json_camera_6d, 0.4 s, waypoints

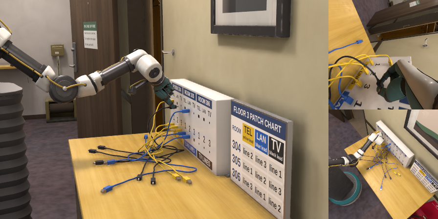R 30 -17 1789, 61 73 29, -24 -18 95, 3, tips 17 34 124, 16 60 125, 7 45 62, -10 43 55, -22 42 51. Base. Camera 496, -2 -98 -19
{"arm": {"position": [0.030, -0.017, 1.789], "rotation": [-0.754, 0.654, -0.062, -0.237, -0.183, 0.954], "gripper": 0.003, "thumb": [0.017, 0.034, 0.124], "index": [0.016, 0.060, 0.125], "middle": [0.007, 0.045, 0.062], "ring": [-0.010, 0.043, 0.055], "little": [-0.022, 0.042, 0.051]}, "base": [0.000, 0.000, 0.000]}

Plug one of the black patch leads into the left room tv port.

{"arm": {"position": [0.036, -0.020, 1.793], "rotation": [-0.748, 0.650, -0.134, -0.315, -0.171, 0.933], "gripper": 0.000, "thumb": [0.018, 0.045, 0.121], "index": [0.018, 0.049, 0.122], "middle": [0.007, 0.045, 0.062], "ring": [-0.010, 0.043, 0.055], "little": [-0.022, 0.042, 0.051]}, "base": [0.000, 0.000, 0.000]}
